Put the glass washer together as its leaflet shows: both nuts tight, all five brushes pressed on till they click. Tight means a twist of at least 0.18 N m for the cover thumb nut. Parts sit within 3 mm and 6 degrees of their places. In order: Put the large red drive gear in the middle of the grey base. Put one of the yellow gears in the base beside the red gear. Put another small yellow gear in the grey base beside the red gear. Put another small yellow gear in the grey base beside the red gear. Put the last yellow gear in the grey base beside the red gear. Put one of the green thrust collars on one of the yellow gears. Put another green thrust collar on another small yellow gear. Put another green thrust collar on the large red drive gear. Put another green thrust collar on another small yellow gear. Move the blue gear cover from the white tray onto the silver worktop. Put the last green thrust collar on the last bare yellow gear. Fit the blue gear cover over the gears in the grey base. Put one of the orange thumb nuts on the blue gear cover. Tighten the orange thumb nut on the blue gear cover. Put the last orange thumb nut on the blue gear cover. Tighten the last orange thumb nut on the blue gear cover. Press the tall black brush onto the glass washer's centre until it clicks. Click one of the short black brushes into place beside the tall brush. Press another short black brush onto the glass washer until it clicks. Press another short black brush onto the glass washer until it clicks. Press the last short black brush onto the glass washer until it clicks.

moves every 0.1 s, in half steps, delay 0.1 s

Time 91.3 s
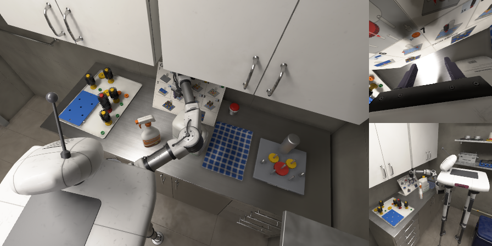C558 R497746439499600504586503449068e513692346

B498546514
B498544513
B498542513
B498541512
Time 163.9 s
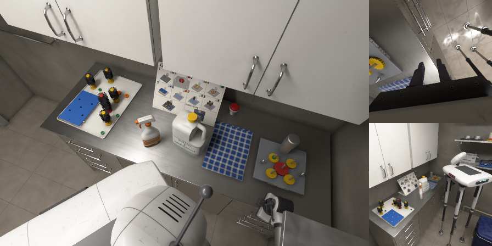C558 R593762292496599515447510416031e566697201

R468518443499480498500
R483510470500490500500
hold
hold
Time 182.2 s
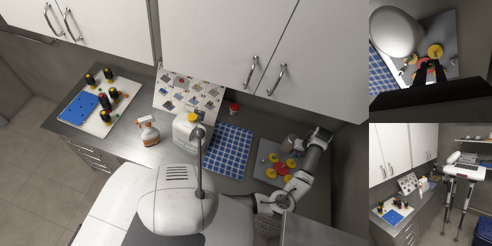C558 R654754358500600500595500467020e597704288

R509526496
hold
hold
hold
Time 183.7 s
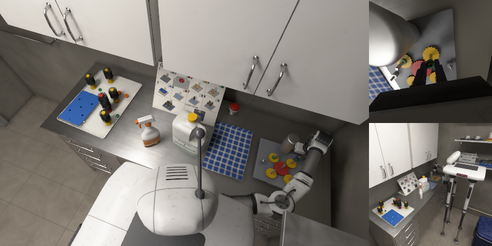C558 R656760357500600500595500468020e597707288

R500542500
R500554500
R500552500
R500538500
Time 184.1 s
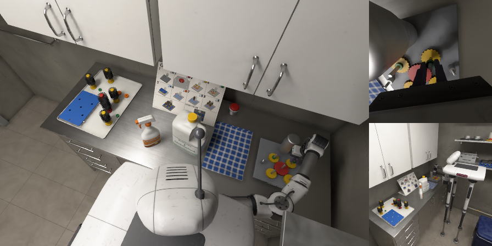C558 R656768357500600500595500468020e598711288

R500520500
R498508499
hold
R500500500
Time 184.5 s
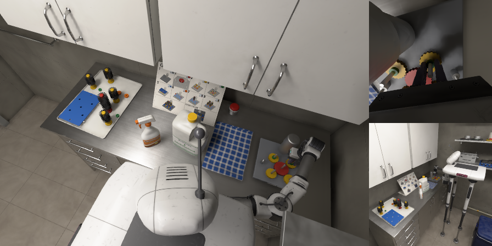C558 R656773357500600500595500468020e598714287

hold
hold
R500500500499500502511
hold
hold
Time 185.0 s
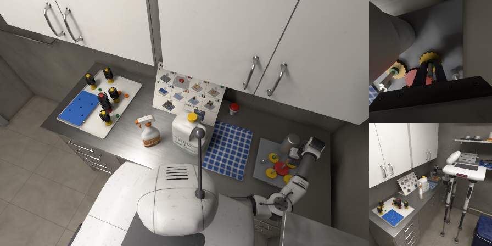C558 R656773357500600500595500468020e598714287

hold
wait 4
R500498500
hold
hold
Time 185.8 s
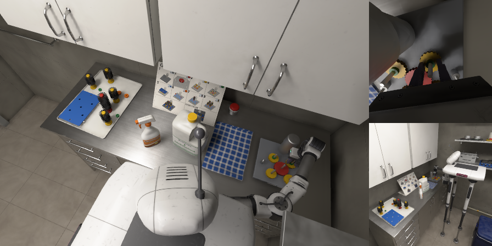C558 R656773357499600500595501468031e598714288

hold
R499472498498494499500
R495442496498486499500
R489414495500476500500
R476408495499466502500
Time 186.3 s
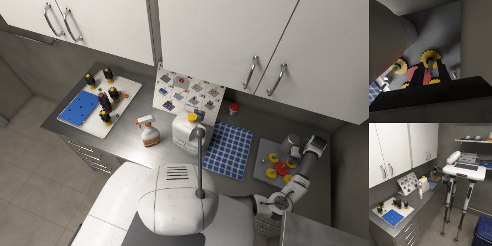C558 R656768357500600499596500472031e597711288

R452416507499460502500
R429436524499460504500
R410456539499462504500
R402468552501464504500
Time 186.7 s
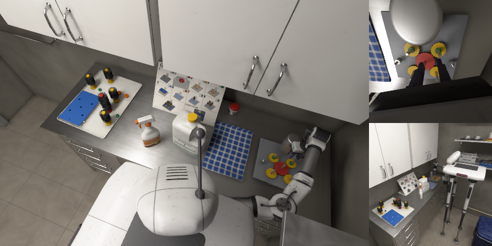C558 R647752358499600499600501497031e596702284

R409478572506470502500
R425484591512476501500
R439492606516482500500
R449496606517488499500
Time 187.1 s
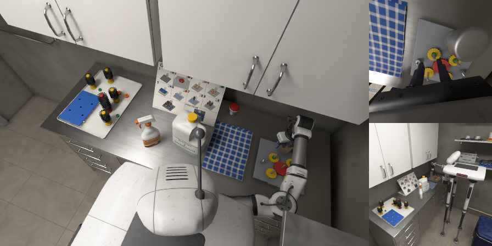C558 R629746371498600502598502519031e596700287

R461496589513492497500
R474496563511494499500
R487498532
R497500512
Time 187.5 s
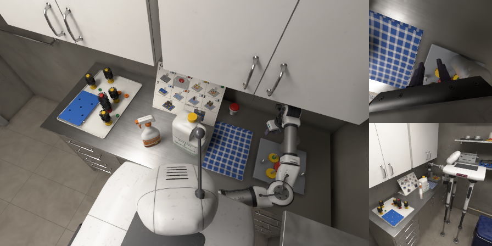C558 R621746389498599511597499526031e596701297

R499500502
hold
hold
B500501500
B500503501
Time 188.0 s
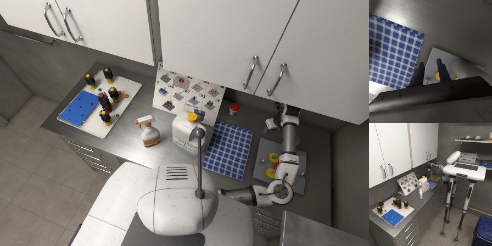C558 R620746391498599512596499526031e596701297

B501507502
B501512504
B502516505
B502519506
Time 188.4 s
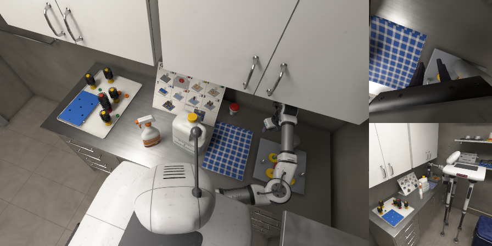C558 R617746392498599512596499527031e593701299

B502522507
B502526508
B503530510
B503533511
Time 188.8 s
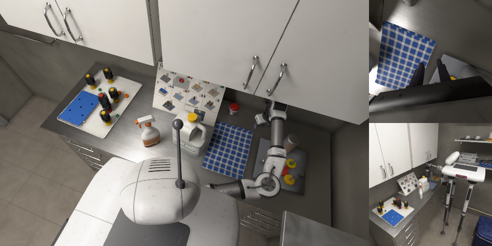C558 R606746398498599512596499529031e584701304

B503536511
B503538512
B504540513
B504542514
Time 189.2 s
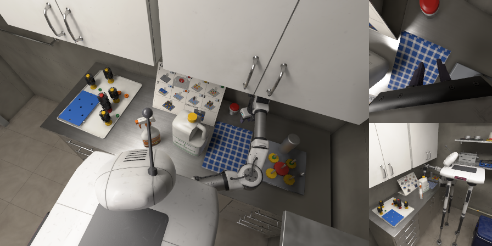C558 R588746407497599512595499532031e568701313

B504544514
B504546514
B504547514
B504548515
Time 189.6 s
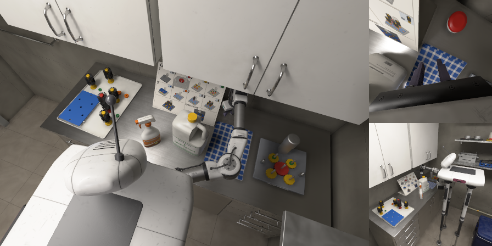C558 R564746418497599512593499536031e549701323

B504548515
B504548516
B504548515
B504547515
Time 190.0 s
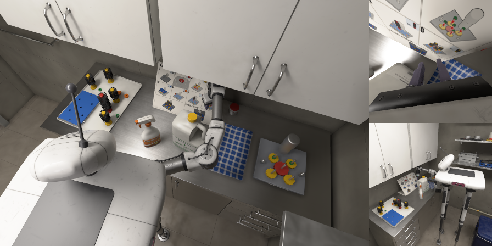C558 R542746428496599512592499539031e527701333

B504546514
B504545515
B504544514
B503542513
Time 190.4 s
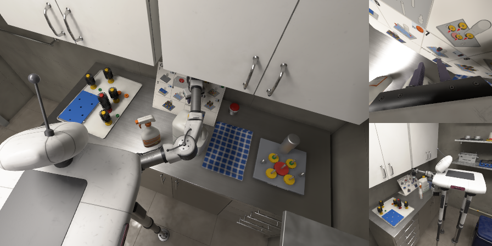C558 R513746438496599512590499543031e506701342

B503539512
B503537512
B503534511
B503531510
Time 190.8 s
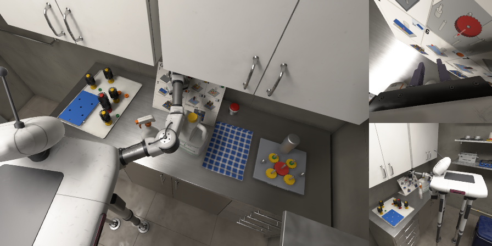C558 R490746445495599512589499546031e487701349

B503528509
B503525508
B502521507
B501517506
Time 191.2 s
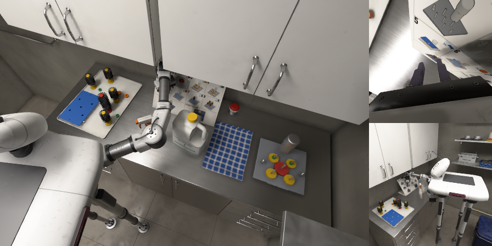C558 R474746450495599511587499549031e473701354

B501514504
B501510503
B501506502
hold
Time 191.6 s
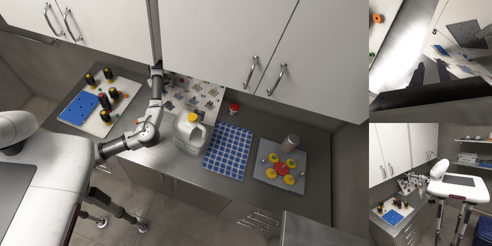C558 R466746452495599511587499550031e466701356

hold
hold
hold
hold
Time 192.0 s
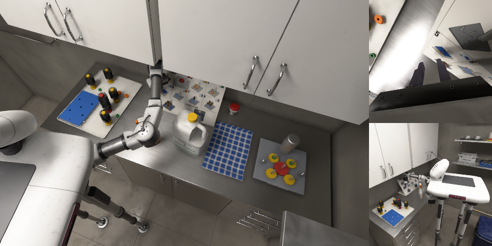C558 R465746453495599511587499550031e465701356

R475498501501500496500
R445496503502498492500
R415494507501496488500
R398492509501496488500
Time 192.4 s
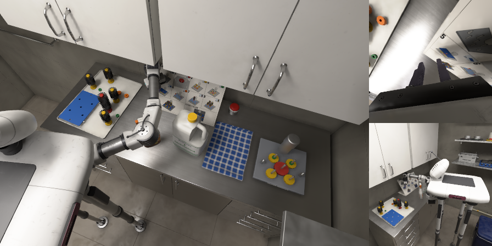C558 R460745453497599512586496550031e465700356

R389492510502496486500
R387492510502496486500
R388494508502496486500
R388494508502496486500
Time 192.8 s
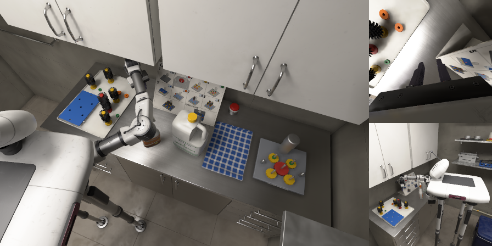C558 R439744455507599513584487553031e462695361

R387494510500496485500
R387492510500496485500
R387492510502496486500e457492565
R388494508502496486500e458510569
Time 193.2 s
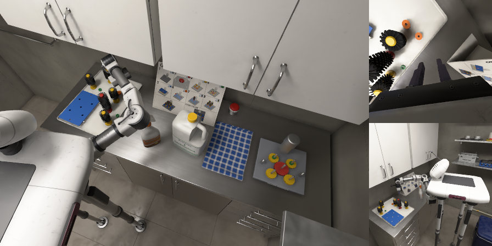C558 R416743456517597514581478555031e454688371

R389500512501494490500
R389508519500494492500
R391518526499496496500
R393530532498496501500
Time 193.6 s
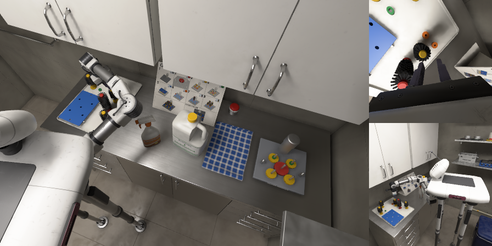C558 R394742459525596516577470557031e444689385

R403546541497496510500
R416560549498496516500
R432574556495498524500
R443582561494498529500
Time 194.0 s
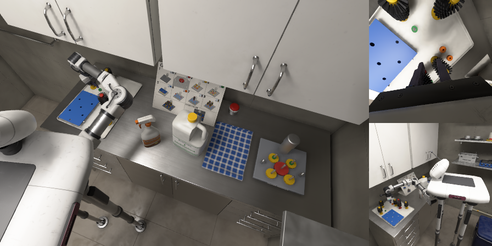C558 R374751467520597515576475559031e431694398

R453586564493498531500
R458584561495496532500
R469570545497498524500
R482552528500498515500
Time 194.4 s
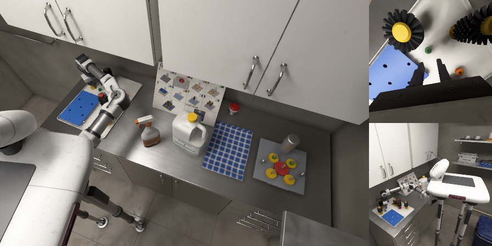C558 R363767479500599510579494561031e425709406

R494526515500500506500
R498510506
hold
hold
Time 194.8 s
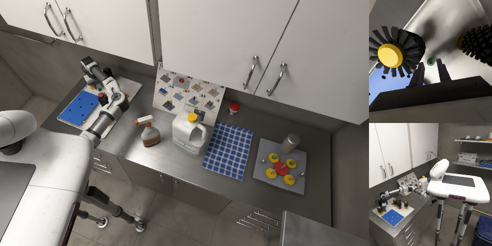C558 R360774483493599509579500562031e423714408

hold
hold
hold
R502512499
R504526495499500502500
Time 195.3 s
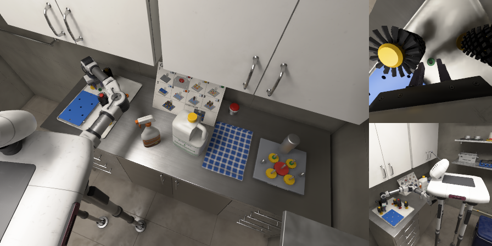C558 R360774482493599509579500562031e423714408

R504532495
R502526499
R500514500
R500506500
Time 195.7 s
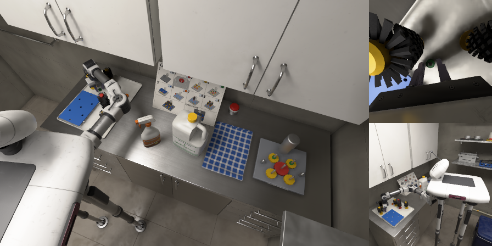C558 R361780482492599509579500562031e424717407

hold
R500500500500500500479
R500500500
hold
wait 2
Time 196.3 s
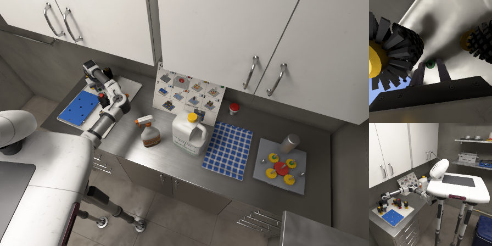C558 R361780482492599509579500562025e424717407

hold
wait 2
R500478492501500498500
R497454481501502498500
R494428463503506497500
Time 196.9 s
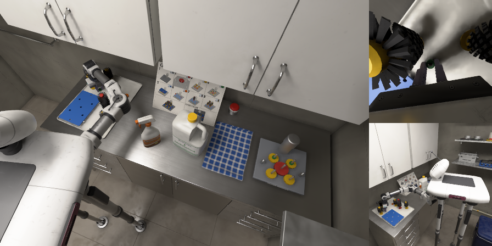C558 R361779481493599509579500562021e424717407

R491416450502508494500
R490410439502508492500e517444482
R491408437502510492500e519446478
R498410433502512492500
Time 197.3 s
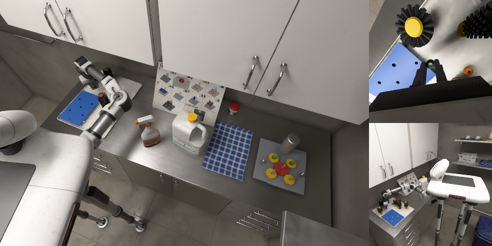C558 R360766474496599511581497558021e428707404

R507410431504512495500
R518416428507514498500
R531424428508518500500
R547436428512520503500
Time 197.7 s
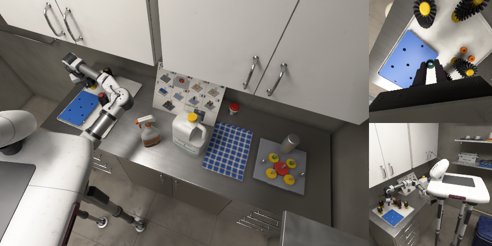C558 R360748460501599515585491552021e434695397

R561444430515522504500
R581454442519524505500
R594460460524526505500
R607466482524528503500
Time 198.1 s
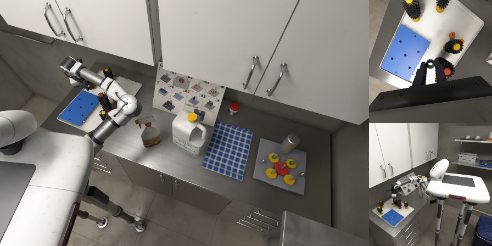C558 R372734445502596526593488536021e447688381

R611470498525526499500
R613474513526526497500e546512417
R614478522528526495500
R614480530526526495500
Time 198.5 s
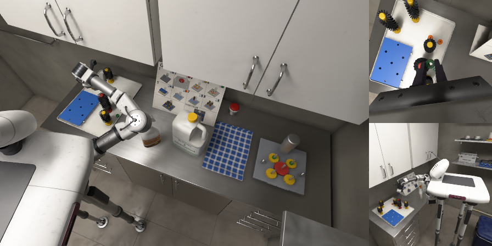C558 R394728443508590542597484516021e459689362

R613480536526524495500
R612480538526524495500
R612482538527524493500
R611482535525524492500
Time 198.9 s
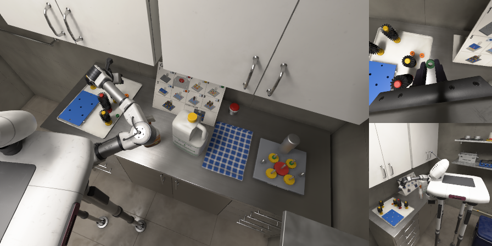C558 R414724449518582554598480498021e464692350

R605482533524522494500
R584486528520518495500
R559490519516514496500
R530494511
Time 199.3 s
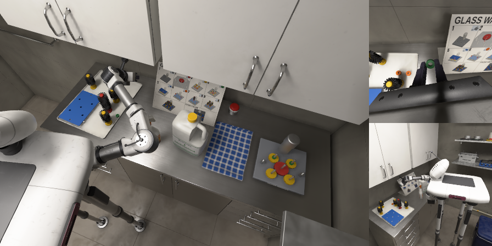C558 R438721457531570564595479477021e467695343

R512498503
hold
hold
hold
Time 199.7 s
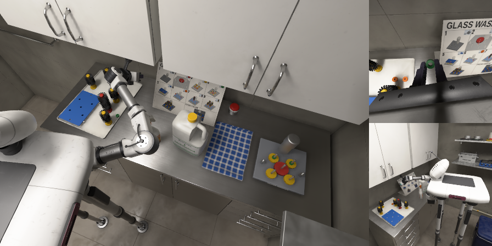C558 R441720458534567566594478473021e467696343

hold
B500497499
B499493497
B499487494
B498482491
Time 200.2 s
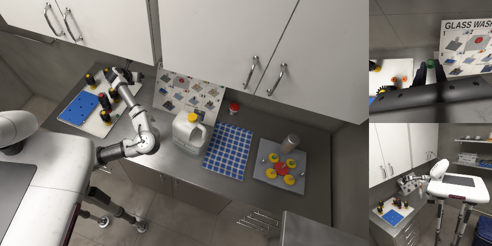C558 R444720458534567566594478473021e469696342

B498477489
B498473487
B498469485
B497465483
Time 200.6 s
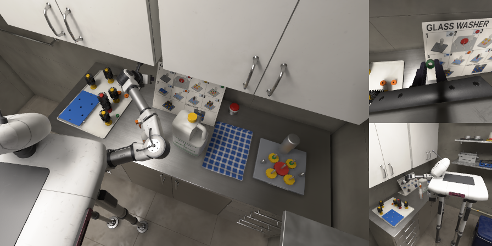C558 R457720455536567565593478471021e479696338

B496462482
B496459480
B496457479
B496455478
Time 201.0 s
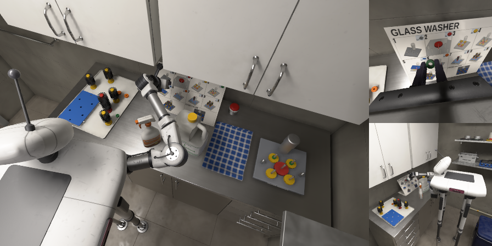C558 R485720447540567562591478465021e498696330

B495454478
B495453478
B495454478
B496455479
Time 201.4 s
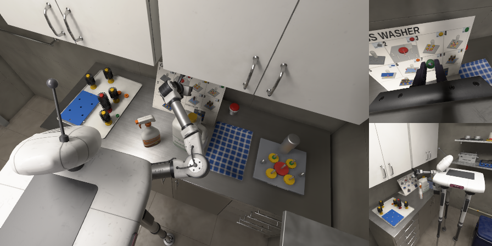C558 R514720436544567560589478460021e520696319

B496457479
B497459480
B497462481
B497465483
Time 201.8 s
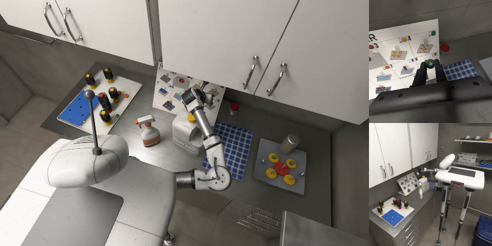C558 R541720425547567557586479454021e540696308

B497468485
B497472487
B498477489
B498482492
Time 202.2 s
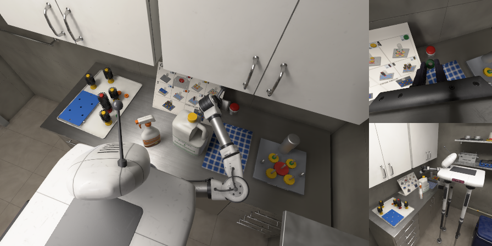C558 R560720416549567555584479451021e555696299

B499487494
B499493497
hold
hold
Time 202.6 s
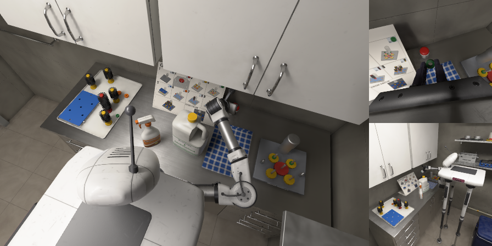C558 R567720412550567555584479450021e561696294

hold
hold
hold
hold
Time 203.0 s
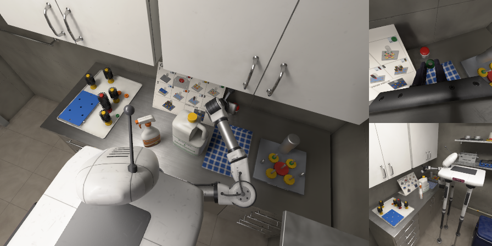C558 R566720413550567554584478450021e561696294

hold
R519510483496502505500
R543520464493506509500
R565532446492510514500
R576538436489512518500
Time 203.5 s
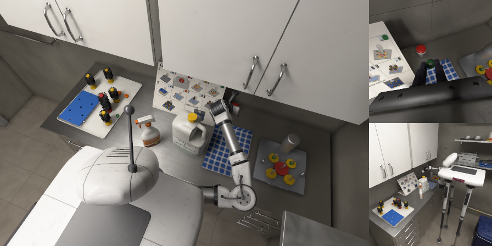C558 R572723408549571551583480448021e561697291

R584542428486512519500
R587542427486512519500
R584542428488512520500
R584542428488512521500
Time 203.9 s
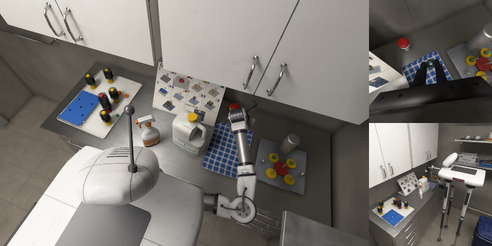C558 R587730396543580542581486444021e560702282

R583542428486512519500
R583542428486512519500
R582542429486512519500
R584542428486512519500
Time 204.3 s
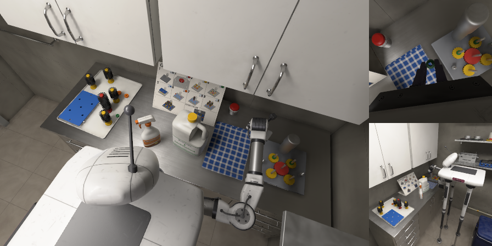C558 R603738382534588531578492438021e560706277

R583542428486512519500
R583542428486512519500
R582540429486512519500
R582540429486512519500
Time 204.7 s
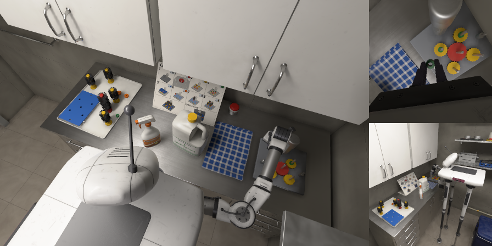C558 R620746367523595521573497432021e561709279

R580538431487512517500
R572538435487512515500
R553532452490508512500
R533526472494506507500
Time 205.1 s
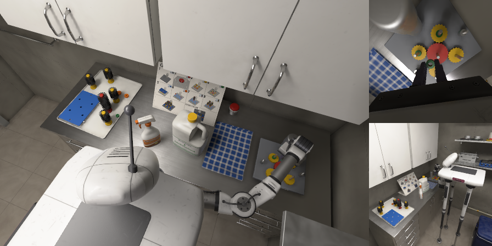C558 R638755352511599510567500426021e563710287

R514516487
hold
hold
hold
